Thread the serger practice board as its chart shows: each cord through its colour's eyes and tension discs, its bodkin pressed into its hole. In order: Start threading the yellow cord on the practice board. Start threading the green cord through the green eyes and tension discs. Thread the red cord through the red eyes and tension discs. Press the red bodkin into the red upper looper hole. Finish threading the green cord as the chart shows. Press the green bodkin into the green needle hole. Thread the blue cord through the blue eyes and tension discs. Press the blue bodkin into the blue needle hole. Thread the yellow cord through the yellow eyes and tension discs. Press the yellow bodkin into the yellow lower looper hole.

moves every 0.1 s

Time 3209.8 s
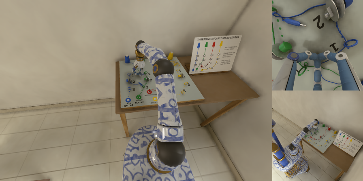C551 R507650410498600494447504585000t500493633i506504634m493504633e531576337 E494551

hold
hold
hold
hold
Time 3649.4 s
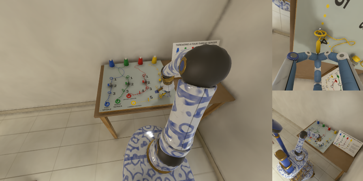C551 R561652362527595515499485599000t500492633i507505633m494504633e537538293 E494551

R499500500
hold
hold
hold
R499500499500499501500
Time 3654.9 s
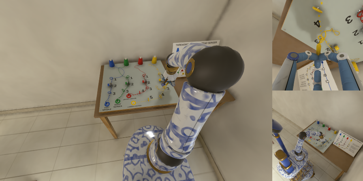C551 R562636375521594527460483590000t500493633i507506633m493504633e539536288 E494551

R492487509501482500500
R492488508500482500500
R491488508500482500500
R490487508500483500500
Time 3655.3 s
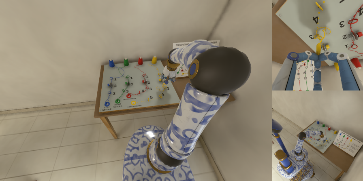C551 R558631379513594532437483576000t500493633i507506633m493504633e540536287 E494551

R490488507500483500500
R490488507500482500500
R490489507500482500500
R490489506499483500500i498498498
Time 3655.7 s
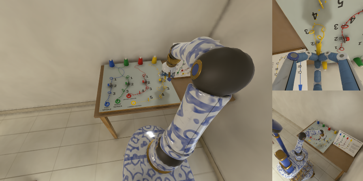C551 R554625382505594534419483557000t500493633i507506633m493504633e541536286 E494551

R490490505499482500500
R492490505499482500500
R492491505498482500500
R492492504498482499500
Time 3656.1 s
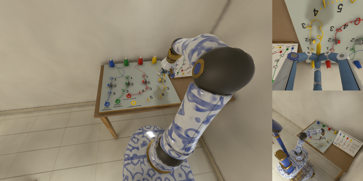C551 R550621384496595532407485533000t500493633i507506633m493504633e543536288 E494551

R492491504498482499500
R492491503498483500500
R492492503498483500500
R492492502499482500500
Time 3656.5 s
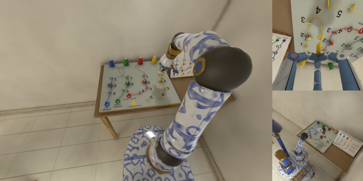C551 R546617386489596527401486508000t500493633i507506633m493504633e545538290 E494551

R491492501499482500500
R492493500498482499500
R493493499498482499500
R493494499499482499500
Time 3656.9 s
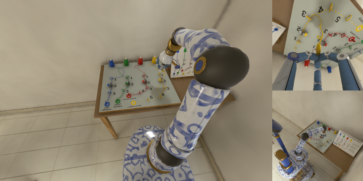C551 R542614385483596521403487480000t500493633i507506633m493504633e547539293 E494551

R493496498499483499500
R494497498499483498500
R495496498499482498500
R495497497499482499500
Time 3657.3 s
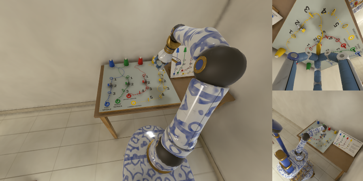C551 R539613385481597514411489455000t500493633i507506633m493504633e548540295 E494551

R495498497499482499500
R495498496499482498500
R495498496499483498500
R496498495499483498500
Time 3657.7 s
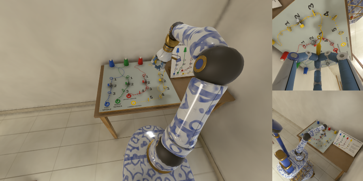C551 R537612383480598507426490433000t500493633i507506633m493504633e549541297 E494551

R497498496499482498500
R497498496499482498500
R497499495500482498500e505503503
R498499495500482498500
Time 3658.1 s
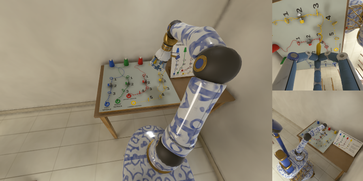C551 R536611381482598501447491416000t500493633i507506633m493504633e550542299 E494551

R500498495500483499500
R499499495500483499500
R500499494500482499500
R500499495500482499500
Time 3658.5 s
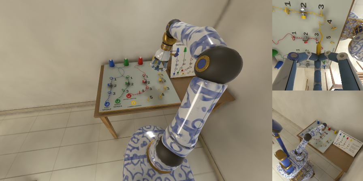C551 R535610378484599497472492404000t500493633i507506633m493504633e551543300 E494551

R500499495501482499500
R501500495501482498500
R502500494500483498500e509502500
R501500494500483499500e523508503
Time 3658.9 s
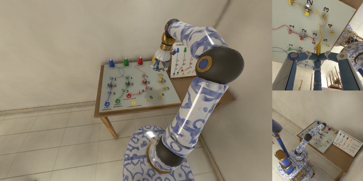C551 R536610376487599493498493400000t500493633i507506633m493504633e553543299 E494551

R502500495500482499500e534514505
R502499495501483499500i497499498e534516506
R501498497501490500500i497498498e522511504
R500499499
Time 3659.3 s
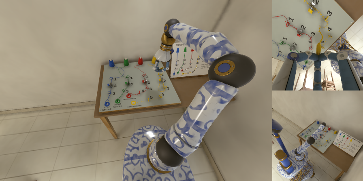C551 R536610374490599492521494402000t500493633i507506633m493504633e565548301 E494551

hold
R500500500
hold
hold
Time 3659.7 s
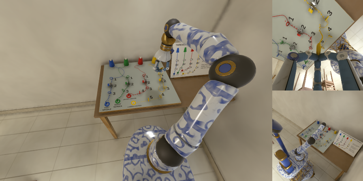C551 R537610374490599492521494402000t500493633i507506633m493504633e566549301 E494551

hold
hold
hold
R503500498500501500500
R507501497499503500500e507502497
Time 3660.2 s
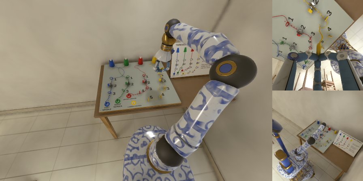C551 R537610373490599492520494402000t500493633i507506633m493504633e566549301 E494551

R510501496499504501500e511503496
R512502495499504501500e512503494
R514502493499505501500e514504493
R515502493499506501500e517506493
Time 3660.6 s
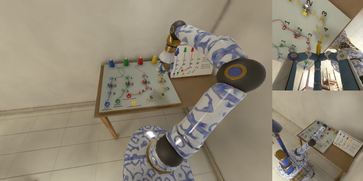C551 R543611371488599491512493401000t500493633i507506633m493504633e571550298 E494551

R516503493499506501500e518507493
R516504493499506501500e517508493
R515505493499506502500e513505491
R514506492499506502500e509502490
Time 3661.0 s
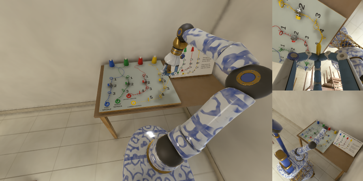C551 R549613368485598492503492400000t500493633i507506633m493504633e578553295 E494551

R514507492499506501500e507500490
R514508492499505501500
R513509492499504501500
R511510491498503501500
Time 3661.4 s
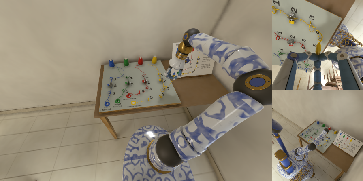C551 R555617364483598491496490401000t500493633i507506633m493504633e581553290 E494551

R511511492499503502500e513507493
R511512492499503502500e518512493
R509512493499503502500e515510494
R507513493499503502500
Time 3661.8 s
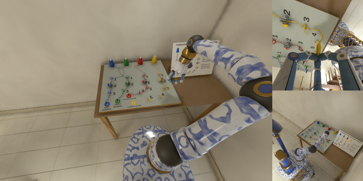C551 R559622361479597491492489401000t500493633i507506633m493504633e587557287 E494551

R507514494499503502500
R506516495499502502500
R504516497499503502500
R502517498499503502500
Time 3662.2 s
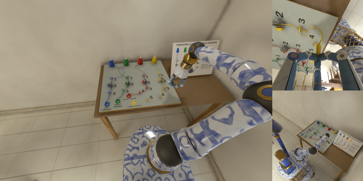C551 R561629359476596490488487402000t500493633i507506633m493504633e591559285 E494551

R500517501499501502500
R498516504
R495515506500499501500
R494514506500499501500
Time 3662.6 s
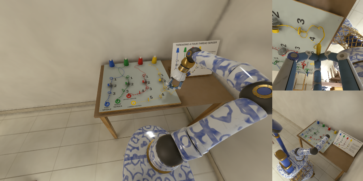C551 R560636360473596489489486402000t500493633i507506633m493504633e593562288 E494551

R493514508500499501500
R492513509500499501500
R491511510499499501500
R491510510
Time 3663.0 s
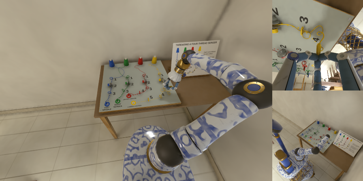C551 R556642364472595487491484402000t500493633i507506633m493504633e593566294 E494551

R490509511500498501500
R490508511500497501500
R489508511500497501500
R489507511500497501500
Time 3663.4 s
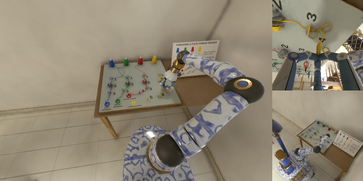C551 R551646369471595486495484401000t500493633i507506633m493504633e592570301 E494551

R489507511500496501500
R488508510500496501500
R488509509500496501500
R488510507500496501500
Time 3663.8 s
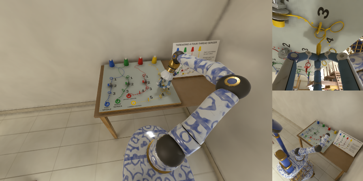C551 R546649373471594483502483402000t500493633i507506633m493504633e590574308 E494551

R488511505500496501500
R488512503500496500500
R488512500501495500500
R488512498501495500500
